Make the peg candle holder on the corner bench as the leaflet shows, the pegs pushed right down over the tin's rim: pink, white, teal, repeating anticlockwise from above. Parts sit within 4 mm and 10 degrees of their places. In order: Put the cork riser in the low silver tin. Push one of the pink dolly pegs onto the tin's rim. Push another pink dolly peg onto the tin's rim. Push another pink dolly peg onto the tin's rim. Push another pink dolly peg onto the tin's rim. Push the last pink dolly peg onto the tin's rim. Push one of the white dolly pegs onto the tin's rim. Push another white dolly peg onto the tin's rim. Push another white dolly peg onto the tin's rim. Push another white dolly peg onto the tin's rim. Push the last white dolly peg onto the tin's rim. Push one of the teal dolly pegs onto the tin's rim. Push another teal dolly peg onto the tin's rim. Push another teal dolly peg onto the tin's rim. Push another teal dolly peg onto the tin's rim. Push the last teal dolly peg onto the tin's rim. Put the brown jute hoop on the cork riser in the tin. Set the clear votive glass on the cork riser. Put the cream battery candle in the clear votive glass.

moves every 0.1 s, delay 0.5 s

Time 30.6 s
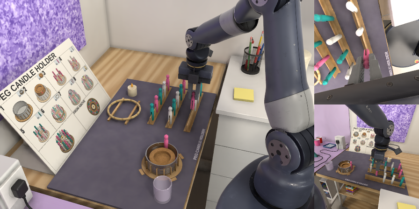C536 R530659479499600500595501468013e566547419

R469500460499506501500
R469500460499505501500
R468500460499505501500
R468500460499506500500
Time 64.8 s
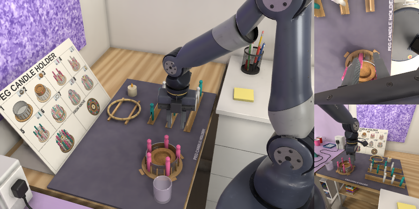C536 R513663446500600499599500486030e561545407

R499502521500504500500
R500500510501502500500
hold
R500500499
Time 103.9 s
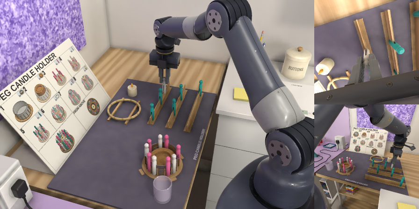C536 R505666515499600500596501472013e548572448

R506499447499491500500
R506499447499490500500
R506500448500490500500
R506500448500491500500
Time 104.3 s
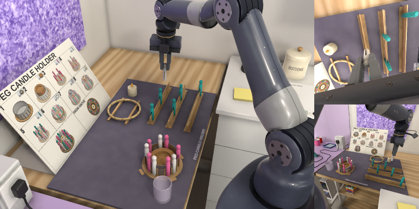C536 R506651503499600500599501487013e552561437

R506500448499491500500
R505500447499490500500
R505500448500490500500
R506499448500490500500
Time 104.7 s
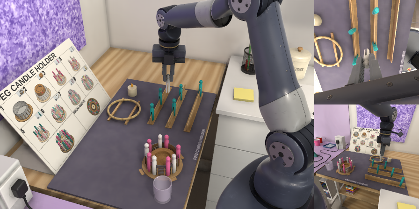C536 R508651483500600500600500500013e557551422

R506499448499490500500
R506500448499490500500
R506502451499490500500
R504512460499490500500
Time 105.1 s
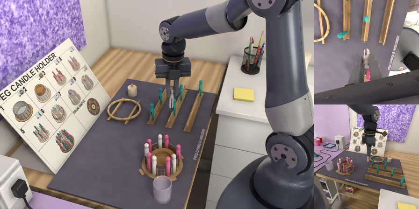C536 R511651460500600500599500514013e563545408

R503522472499490500500
R501524486499492500500
R500518496500496501500
R501510500500498501500
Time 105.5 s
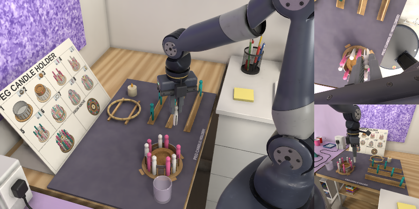C536 R513651437500600501596500529013e571541397

R501503501
hold
hold
hold
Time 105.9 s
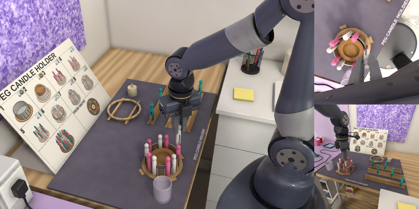C536 R514660427500600500591500542013e568542397

hold
hold
R500500501
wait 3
R499502501500500499500
R498505502
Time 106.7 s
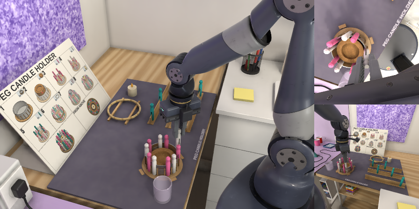C536 R514661427499600500591501542013e568542398

R498507501
R500508501
R500512500
R500516500
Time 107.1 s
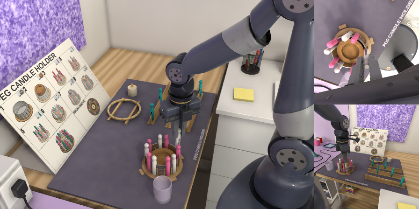C536 R514662428500600500591500542013e567542398

R501519500
R501521500
R501517500
R500510501
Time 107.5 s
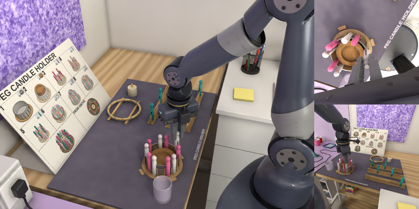C536 R513666428500600500591500542013e563543400

R501504500
hold
R501503500
hold
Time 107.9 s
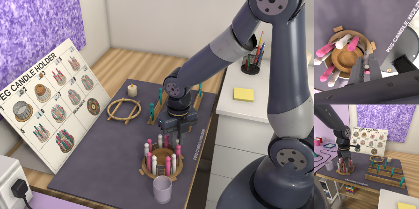C536 R514674428500600500591500542013e557546404

R501503500500499499515
R501503500500499499511
R500503500500500500500
hold
R501498500
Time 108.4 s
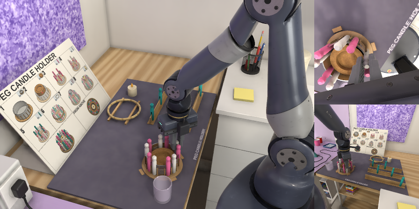C536 R514674428500600500591500542013e557546404

R501492500
R501485501500501500500
R499476504500504500500
R497471509500508500506
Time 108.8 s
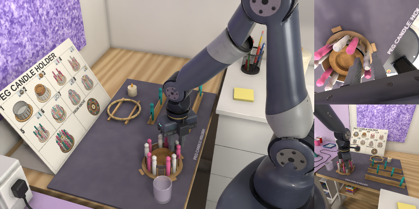C536 R513675428500600500590500543024e556546404

R492479522500512500500
R486490536500515500500
R483498544500517500500
R483500546500517500500
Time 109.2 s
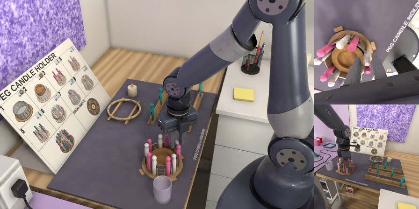C536 R513669428500600500591500541024e560544402

R483501544500517500500
R483502543501517500500
R485503541501517500500
R485503540500517500500
